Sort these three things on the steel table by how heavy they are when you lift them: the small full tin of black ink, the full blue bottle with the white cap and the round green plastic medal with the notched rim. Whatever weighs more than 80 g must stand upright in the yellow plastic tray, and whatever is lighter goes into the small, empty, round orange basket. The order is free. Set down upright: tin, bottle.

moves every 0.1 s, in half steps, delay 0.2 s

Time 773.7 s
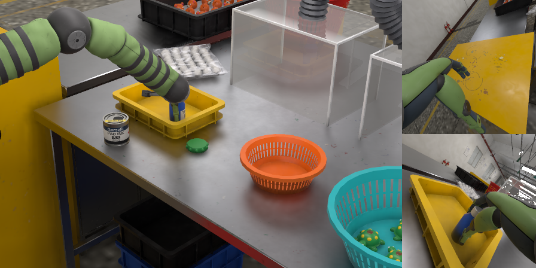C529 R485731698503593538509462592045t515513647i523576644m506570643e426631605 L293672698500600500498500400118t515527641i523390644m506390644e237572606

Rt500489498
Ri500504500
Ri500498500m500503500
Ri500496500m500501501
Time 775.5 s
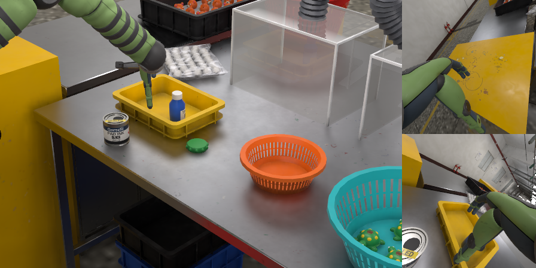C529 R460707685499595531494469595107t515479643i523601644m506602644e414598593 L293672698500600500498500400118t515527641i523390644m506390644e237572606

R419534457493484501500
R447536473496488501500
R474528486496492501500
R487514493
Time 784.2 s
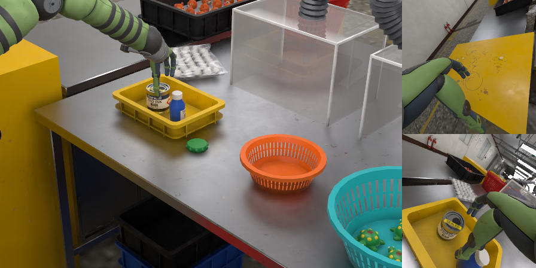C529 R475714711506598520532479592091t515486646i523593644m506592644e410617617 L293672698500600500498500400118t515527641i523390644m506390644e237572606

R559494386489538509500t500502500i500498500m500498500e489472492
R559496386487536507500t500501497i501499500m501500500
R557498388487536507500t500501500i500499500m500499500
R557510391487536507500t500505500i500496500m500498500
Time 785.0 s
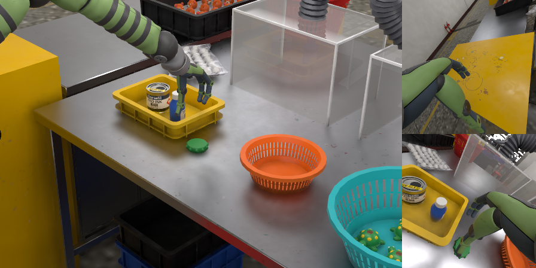C529 R495715673502600505570495571084t515491645i523590644m506590644e408608613 L293672698500600500498500400118t515527641i523390644m506390644e237571606

R510556479492520503500t500499499i500502500
R501532490496512501500
hold
R500500497
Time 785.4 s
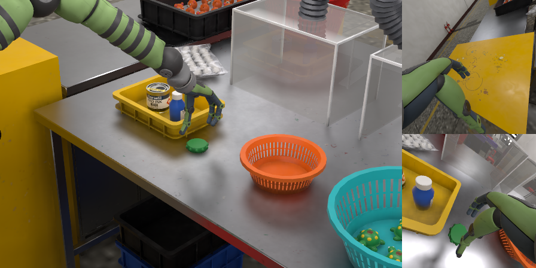C529 R499727666499600499581502559086t515491643i523591644m506592644e408616619 L293672699500600500498500400118t515527641i523390644m506390644e237571606

hold
hold
hold
R497512497
R497526497
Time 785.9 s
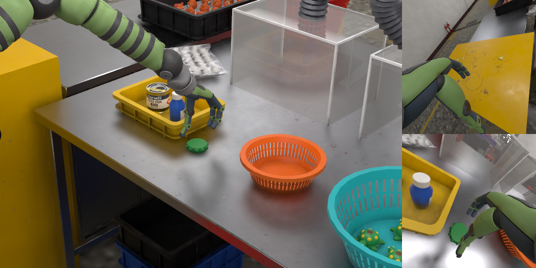C529 R499727666499600499581502558086t515490643i523591644m506592644e408617619 L293672698500600500498500400118t515527641i523390644m506390644e237571606

R497544497e513530504
R497550500e514536506
R496546499
R497534497
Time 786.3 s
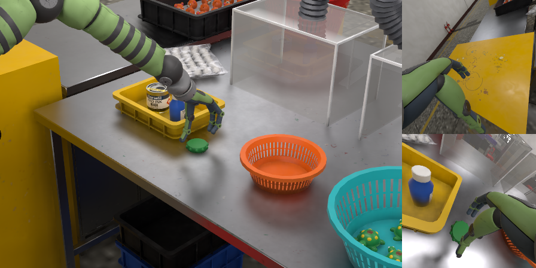C529 R499732666499600499581502558086t515490643i523591644m506592644e410619619 L293672698500600500498500400118t515527641i523390644m506390644e237571606

R494522494
R489512492
R480504483
R469498475
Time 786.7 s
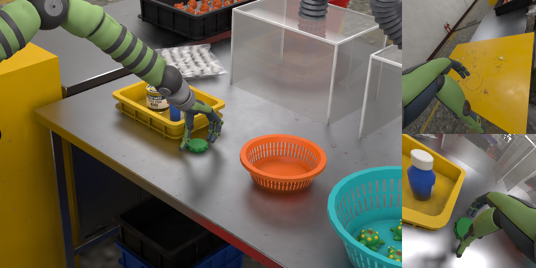C529 R498739665499600499581502558086t515490643i523591644m506592644e412623619 L293672698500600500498500400118t515527641i523390644m506390644e237572606

R462496471
R455498466
R452500464
R449498464
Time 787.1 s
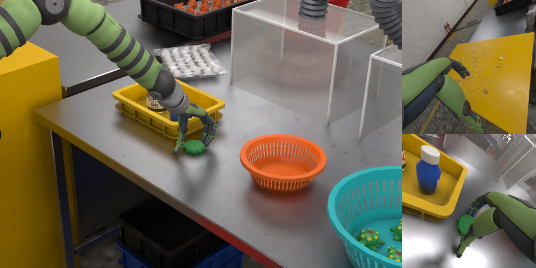C529 R493739661499600499581501558086t515490643i523591644m506592644e415616611 L293672698500600500498500400118t515527641i523390644m506390644e237572606

R449494464e542472404
R443494464e528474421
R436496459e519476429
R432496455e515476431
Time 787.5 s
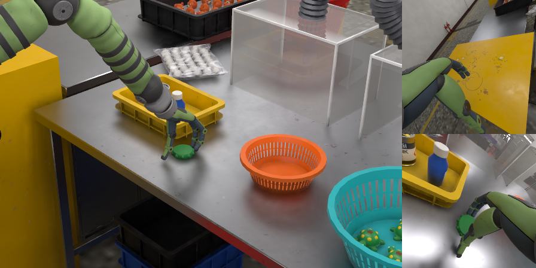C529 R484739654499600499581502558086t515490643i523592644m506592644e423610593 L293672698500600500498500400118t515527641i523390644m506390644e237572606

R430496451e511478435
R430496451
R430496451
R435498455
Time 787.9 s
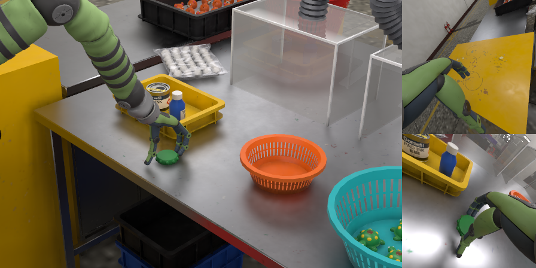C529 R473739647499600499581501558086t515490643i523592644m506592644e425606581 L293672698500600500498500400118t515527641i523390644m506390644e237572606

R445498459
R457502466501500496500
R467506473508500486500
R474510480517500477500
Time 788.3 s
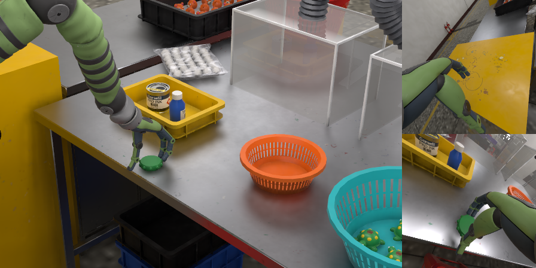C529 R463739640500600499581501558086t515490643i523592644m506592644e425603575 L293672698500600500498500400118t515527641i523390644m506390644e237572606

R479514485522500472500
R479516487525500469500e541558453
R480516489525500469500e541566462
R483512489521500473500e534560471
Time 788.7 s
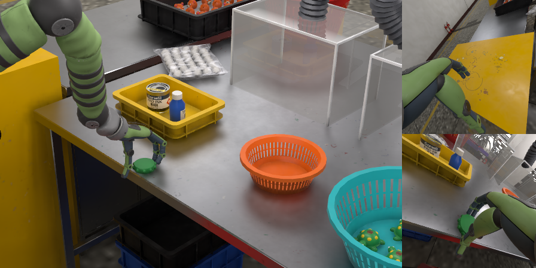C529 R460742637515598510580482557086t515490643i523592644m506592644e431609567 L293672698500600500498500400118t515527641i523390644m506390644e237572606

hold
hold
hold
R499498499
